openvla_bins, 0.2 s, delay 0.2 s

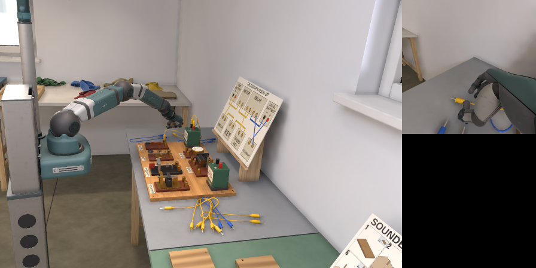R -167 -34 2183, -27 68 68, 88 -11 46, 11, tips 17 28 106, 18 65 108, 6 43 74. Base. Camera 755, 7 -94 -33

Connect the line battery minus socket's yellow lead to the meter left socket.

128 141 139 128 128 128 29 128 128 128 128 128 128 128 128 128 128 128 128
